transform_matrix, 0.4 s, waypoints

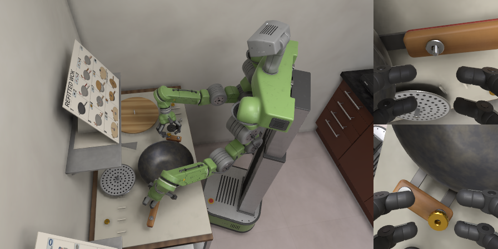R 455 111 121, -25 29 -92, 76 65 0, 38, tips 18 -27 130, 18 27 130, -18 27 130, -18 -27 130. L 423 489 119, 39 -3 -92, 7 100 0, 37, tips 18 27 130, 18 -26 131, -18 -27 131, -18 27 131. Base. Camera 133 952 1327, 16 -61 -78, -96 -29 2
right matrix: -0.603 0.757 -0.253 0.455 0.700 0.654 0.287 0.111 0.383 -0.004 -0.924 0.121; gripper: 0.038; thumb: 0.018 -0.027 0.130; index: 0.018 0.027 0.130; middle: -0.018 0.027 0.130; ring: -0.018 -0.027 0.130
left matrix: -0.919 0.065 0.390 0.423 0.060 0.998 -0.026 0.489 -0.391 -0.001 -0.920 0.119; gripper: 0.037; thumb: 0.018 0.027 0.130; index: 0.018 -0.026 0.131; middle: -0.018 -0.027 0.131; ring: -0.018 0.027 0.131
base: 0.000 0.000 0.000

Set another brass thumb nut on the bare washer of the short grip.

right matrix: -0.558 0.824 -0.097 0.496 0.818 0.566 0.102 -0.028 0.139 -0.022 -0.990 0.094; gripper: 0.036; thumb: 0.018 -0.026 0.131; index: 0.018 0.026 0.131; middle: -0.018 0.026 0.131; ring: -0.018 -0.026 0.130
left matrix: -0.919 0.065 0.390 0.423 0.060 0.998 -0.026 0.488 -0.391 0.000 -0.920 0.120; middle: -0.018 -0.026 0.131; ring: -0.018 0.026 0.131
